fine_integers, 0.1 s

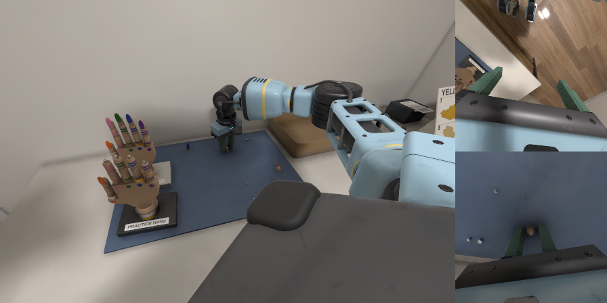R 526 -516 25, 0 0 -100, 24 97 0, 30. L 322 174 366, 0 0 -100, 0 100 0, 110. Base. Head -52 40. Camera 177 -67 487, 47 -61 -64, -79 -61 0
52616,-51561,2542,-3837,-31178,-2,2961,32229,17351,36650,-1,31391,-31,11000,0,0,0,-9156,7002

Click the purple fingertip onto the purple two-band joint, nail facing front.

52596,-51557,2354,-3843,-31183,3,2962,32230,17351,36644,-1,31392,-31,11000,1,2,0,-9156,7000
